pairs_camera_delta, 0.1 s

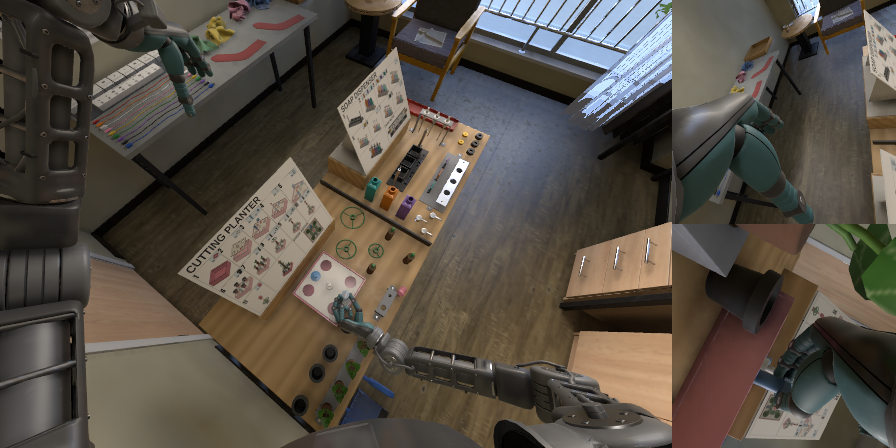R 31 253 763, -18 -80 57, -98 18 -7, 16, tips 9 29 123, 22 57 124, 7 63 125, -10 43 56. L -271 -264 439, 0 41 91, -1 91 -41, 96, tips 15 12 123, 21 -106 124, 4 -106 125, -13 -107 122. Base. Head -10 66. Camera 894, 0 -41 -91

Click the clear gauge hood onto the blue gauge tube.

R: position x=+1 y=+3 z=+6 rotation rx=+1.0 ry=-0.4 rz=+0.2 grip=-15 thumb thumb_x=+7 thumb_y=+27 thumb_z=-10 index index_x=-1 index_y=-7 index_z=-3 middle middle_x=-2 middle_y=-15 middle_z=-7 ring ring_x=+0 ring_y=+0 ring_z=+0 | L: position x=+0 y=+0 z=+0 | base forward=+0 left=+0 turn_left=+0.0 | head pan=+0.2 tilt=-0.1
